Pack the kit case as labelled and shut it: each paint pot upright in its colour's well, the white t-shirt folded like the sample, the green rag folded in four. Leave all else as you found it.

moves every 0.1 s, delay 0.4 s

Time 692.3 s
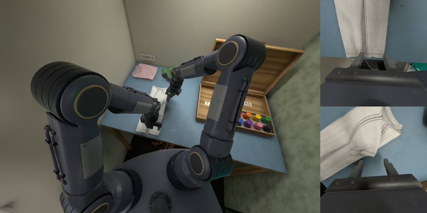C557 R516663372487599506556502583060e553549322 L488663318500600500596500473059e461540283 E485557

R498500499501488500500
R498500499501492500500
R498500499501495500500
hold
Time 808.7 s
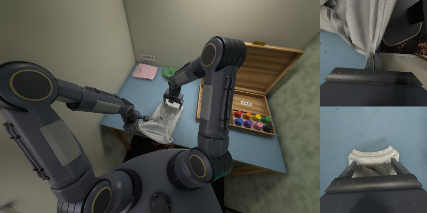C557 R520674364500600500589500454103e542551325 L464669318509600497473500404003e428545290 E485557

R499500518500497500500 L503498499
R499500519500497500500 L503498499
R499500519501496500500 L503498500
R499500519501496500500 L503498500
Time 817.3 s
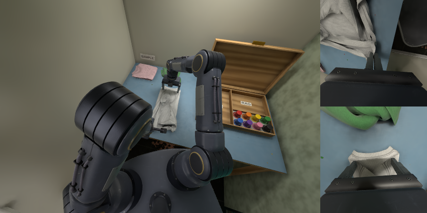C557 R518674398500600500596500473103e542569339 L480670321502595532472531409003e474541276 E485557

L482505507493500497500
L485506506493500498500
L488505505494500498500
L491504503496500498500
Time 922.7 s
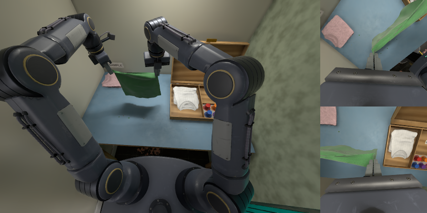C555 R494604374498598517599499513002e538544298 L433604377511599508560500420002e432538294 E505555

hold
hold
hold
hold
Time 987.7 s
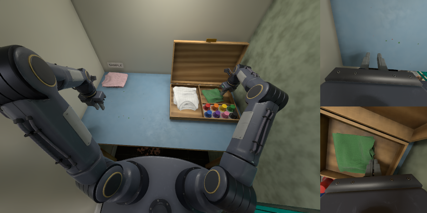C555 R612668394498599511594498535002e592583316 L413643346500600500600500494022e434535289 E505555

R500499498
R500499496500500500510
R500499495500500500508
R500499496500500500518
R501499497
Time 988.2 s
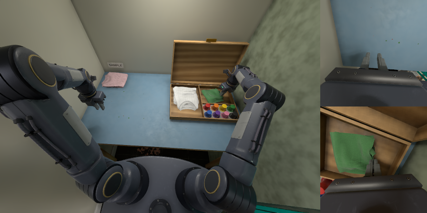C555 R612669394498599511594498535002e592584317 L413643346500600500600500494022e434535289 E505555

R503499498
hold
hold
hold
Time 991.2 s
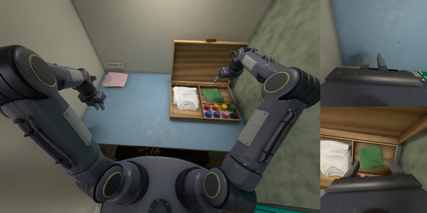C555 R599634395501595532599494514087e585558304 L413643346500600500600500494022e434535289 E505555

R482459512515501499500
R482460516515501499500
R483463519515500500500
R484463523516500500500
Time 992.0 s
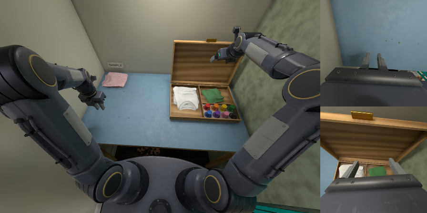C555 R584600405503573568599489507090e579542288 L413643346500600500600500494022e435535289 E505555

R492481514509500500500
R495488508505500500500
R498494503503500500500
hold
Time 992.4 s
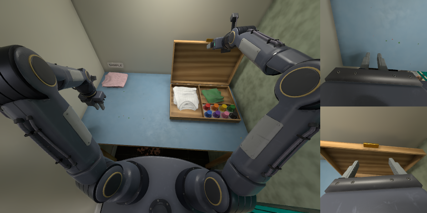C555 R577585417504554584599486504090e574542290 L413643346500600500600500494022e435535289 E505555

hold
hold
R500500501
R500501505499500500497
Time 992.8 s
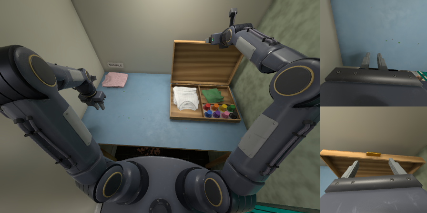C555 R575582420504550587599486503090e573542291 L413643346500600500600500494022e435535289 E505555

R501504510498500500500
R501506514498500500500
R501508518498500500500
R500508520497500500500
R501507519497500500494
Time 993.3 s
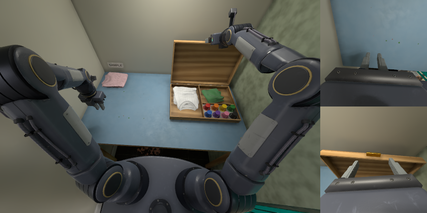C555 R575582421504550586599486503090e573543292 L413643346500600500600500494022e435535289 E505555

R501506516498500500493
R501504511
R500502506
R500500502500500500500
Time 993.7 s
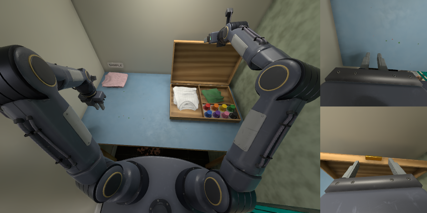C555 R576586429504554584599486504087e572549301 L413643346500600500600500494022e435535289 E505555

hold
hold
hold
R501500499500502502500
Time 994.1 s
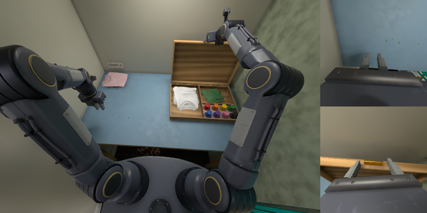C555 R576588434504556583599486504080e571554307 L413643346500600500600500494022e435535289 E505555

R501501500500504505497
R500502501500504506500
R500502501501504506500
R500501501501504506500
R500501501500504506500
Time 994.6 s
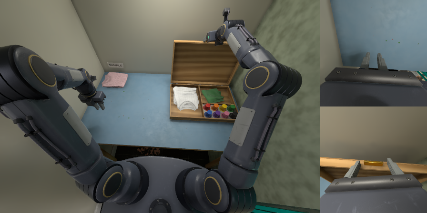C555 R576588435504556583599487503080e571555307 L413643346500600500600500494022e435535289 E505555

R500502502500503504500
R500502502
R500501501500500500497
R501499499500500500497
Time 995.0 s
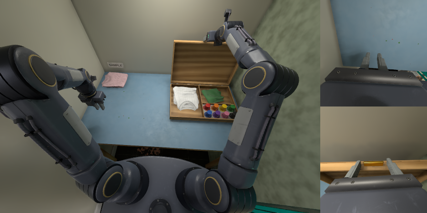C555 R576589436504556583600498496077e570556309 L413643346500600500600500494022e435535289 E505555

R501499499500500500497
hold
R500499499500500500493
hold
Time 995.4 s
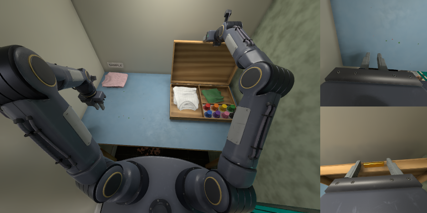C555 R576590437505556583600500494077e570557310 L413643346500600500600500494022e435535289 E505555

R500499498501500500493
hold
R500499499500500500493
R500499499
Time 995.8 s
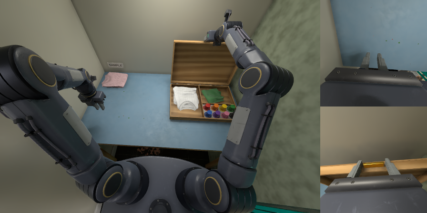C555 R576590437505556582600500494067e570557310 L413643346500600500600500494022e435535289 E505555

hold
R500499499500500500504
hold
hold
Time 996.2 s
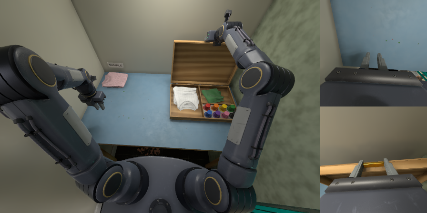C555 R576590437505556583600500494060e570557310 L413643346500600500600500494022e435535289 E505555

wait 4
R500498497
R500498494499500500500
R499497488498500500500
R499496483497500500500
R499496479496499500500
R499496477495499500500
R499497476495500500500
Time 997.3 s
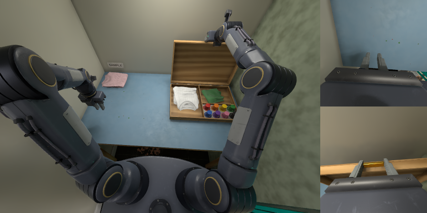C555 R576590436505556582600500494060e570556309 L413643346500600500600500494022e435535289 E505555

R499497476495500500500
R499498476496499500500
R499499476496499500500
R499500477495499500500
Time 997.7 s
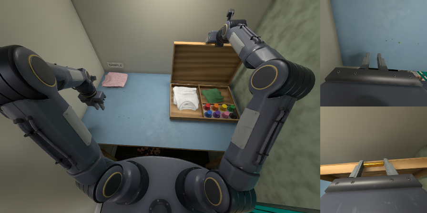C555 R576589426505561579600500494060e571549301 L413643346500600500600500494022e435535289 E505555

R499500477495499500500
R499501477495500500500
R499501476496499500500
R499502476496499500500
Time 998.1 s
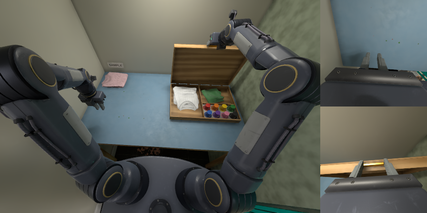C555 R575588418505565576600500494060e572545296 L413643346500600500600500494022e435535289 E505555

R500502477496499500500
R500502479496499500500
R500502482496500500500
R500501487497500500500
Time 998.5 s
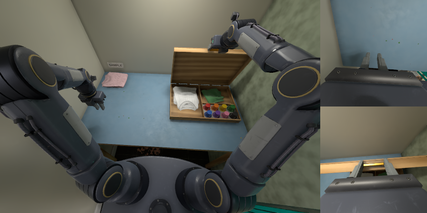C555 R574589408504570572600500494060e572541289 L413643346500600500600500494022e435535289 E505555

R500500491
R501499495499499500500
hold
R501498499
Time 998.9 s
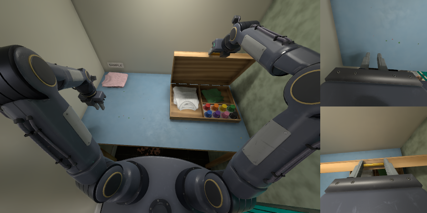C555 R574591401504574568600500494060e573538283 L413643346500600500600500494022e435535289 E505555

hold
hold
R500499496
R500500492499499500500
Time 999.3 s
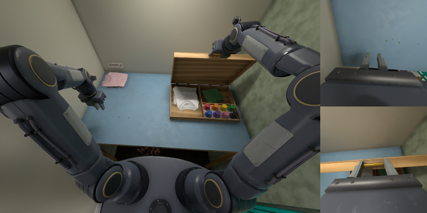C555 R574591399504574567600500494060e573537282 L413643346500600500600500494022e435535289 E505555

R499503485497499500500
R499505479496500500500
R499507474495500500500
R499509472495499500500
R499509472495499500500
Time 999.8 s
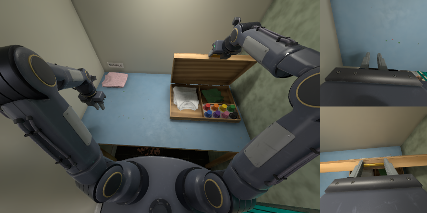C555 R574592397504575566600500494060e573537281 L413643346500600500600500494022e435535289 E505555

R498511471495499500500
R499512472495500500500
R499513472496500501500
R499514474497499500500
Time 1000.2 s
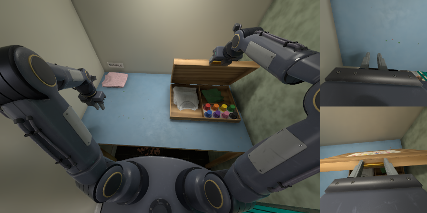C555 R573596385504580560600500494060e575534273 L413643346500600500600500494022e435535289 E505555

R499515474497499500500
R499516474497499500500
R499517475496500501500
R499518476496500501500
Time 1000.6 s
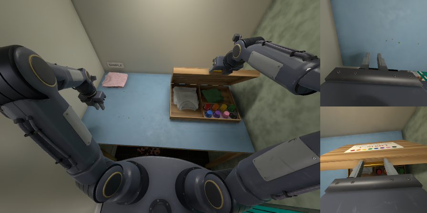C555 R572602376503583556600500494060e576533268 L413643346500600500600500494022e435535289 E505555

R499520477497499501500
R499520477497499500500
R499521479496499500500
R499523479
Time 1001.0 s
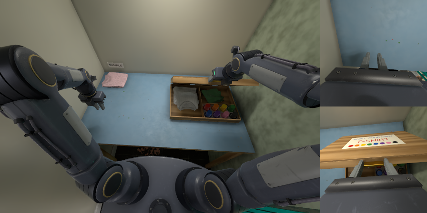C555 R572609366503585553600500494060e577532262 L413643346500600500600500494022e435535289 E505555

R499522482497499500500
R499522484
R499519487497499500500
R500514491
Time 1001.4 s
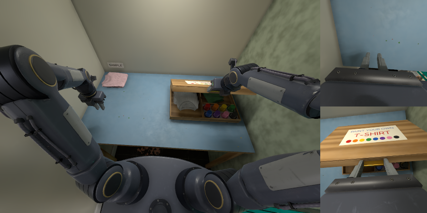C555 R571620356503587549600500494060e578532259 L413643346500600500600500494022e435535289 E505555

R500509495
hold
R500501499
hold
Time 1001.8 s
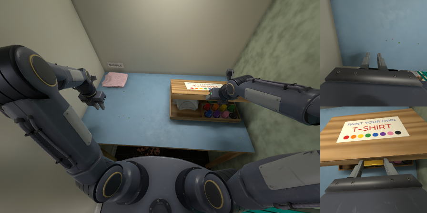C555 R571628351503588547600500494060e577532259 L413643346500600500600500494022e435535289 E505555

hold
hold
R500501500
R500504498
R500508496
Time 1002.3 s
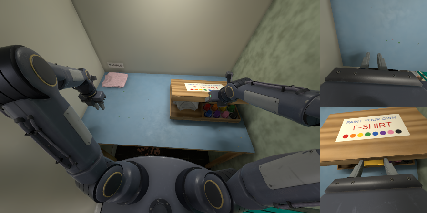C555 R571629350503589546600500494060e577532259 L413643346500600500600500494022e435535289 E505555

R500512494499499501500
R499517493
R499519492499499500500
R499521492499499500500
R500520494
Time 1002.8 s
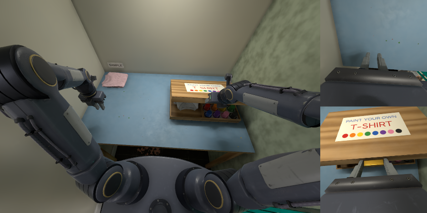C555 R571632348503589546600500494060e577532260 L413643346500600500600500494022e435535290 E505555

R500520494499499500500
R500520495498499500500
R500521496
R500521497
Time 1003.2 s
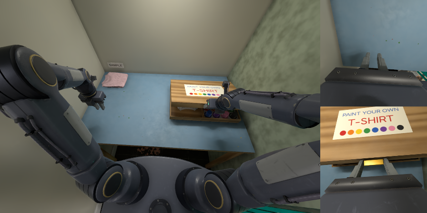C555 R571640345503589545600500494060e577532263 L413643346500600500600500494022e435535290 E505555

R500518498500499500500
R500515499
R500511500
R500507501
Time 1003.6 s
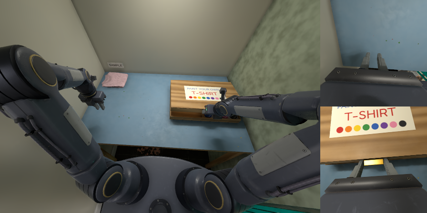C555 R570649342503590543600500494060e575533270 L413643346500600500600500494022e435535290 E505555

R500503502500499500500
hold
R500499502500499500500
hold
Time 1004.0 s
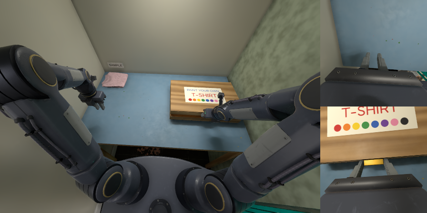C555 R570655341503590543600500494060e570534277 L413643346500600500600500494022e435535290 E505555

hold
hold
R500502502
R500504502
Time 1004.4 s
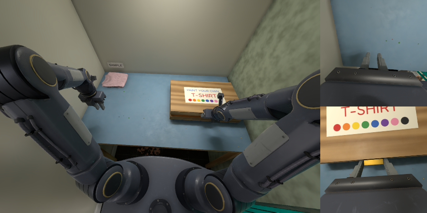C555 R570655341503590543600500494060e570534277 L413643346500600500600500494022e435535290 E505555

R500505502
R500505503
R500505503
R500505503
R500504503
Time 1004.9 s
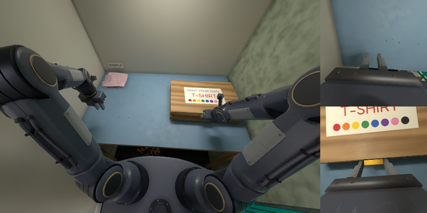C555 R570657341503590543600500494060e569535279 L413643346500600500600500494022e435535290 E505555

R500505503500499500500
R500505503
R500505503
R500504503
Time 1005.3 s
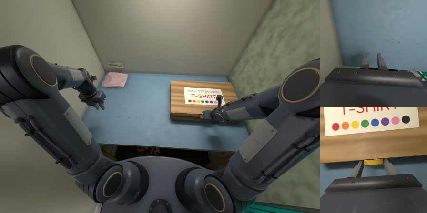C555 R570659341503591542600500494060e567536282 L413643346500600500600500494022e435535290 E505555

R500504503
R500499499500500500500
hold
hold
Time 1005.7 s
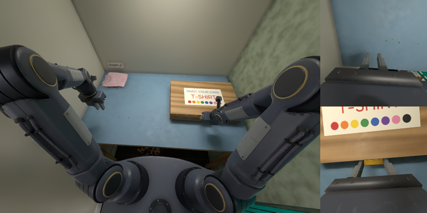C555 R570662340503591542600500494060e566537285 L413643346500600500600500494022e435535290 E505555

hold
hold
hold
R500500500500500500518
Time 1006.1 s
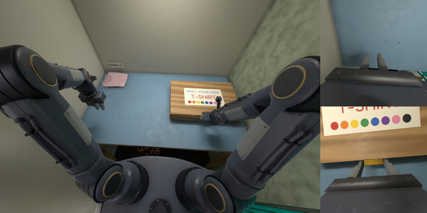C555 R570662340503591542600500494060e565536284 L413643346500600500600500494022e435535289 E505555

hold
hold
hold
hold
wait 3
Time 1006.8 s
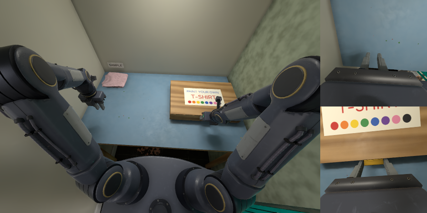C555 R570662340503591542600500494072e566537285 L413643346500600500600500494022e435535289 E505555

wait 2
R500498499
R500496498
R500493496
R500488493
R500482491
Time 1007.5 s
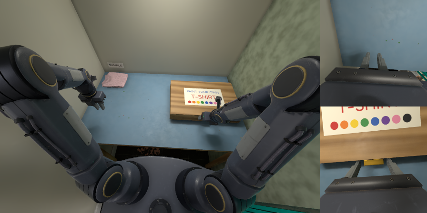C555 R570662340503591541600500494078e566536284 L413643346500600500600500494022e435535289 E505555

R500477489
R499475489499500500500
R499473489498500500500
R500473490497500500500
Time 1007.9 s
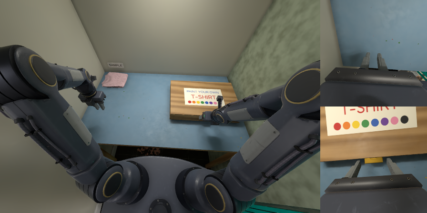C555 R570658338503591542600500494078e568535280 L413643346500600500600500494022e435535289 E505555

R500473490496500500500
R499474490496500501500
R498476491497500501500
R499480492498500500500
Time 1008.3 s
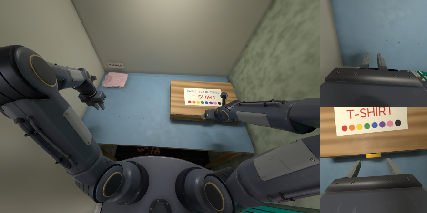C555 R570645334503592539600500494078e576532260 L413643346500600500600500494022e435535289 E505555

R500486494498500500500
R500491497
R500496498
hold
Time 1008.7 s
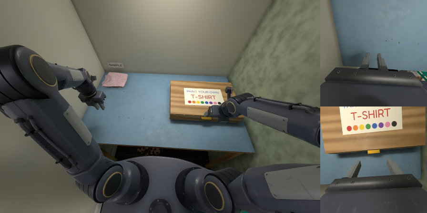C555 R570635330502594535600500494078e579532249 L413643346500600500600500494022e435535289 E505555

hold
hold
hold
hold
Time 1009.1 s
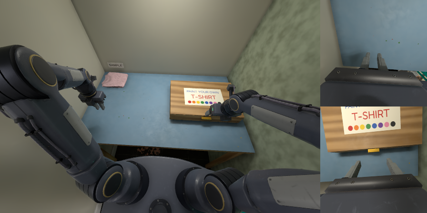C555 R570633329502594534600500494078e579532247 L413643346500600500600500494022e435535289 E505555

R500500500
hold
hold
hold
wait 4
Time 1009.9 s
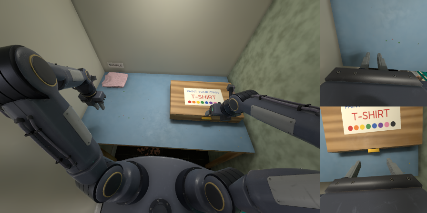C555 R570633329502594534600500494078e579532247 L413643346500600500600500494022e435535289 E505555

hold
hold
hold
hold
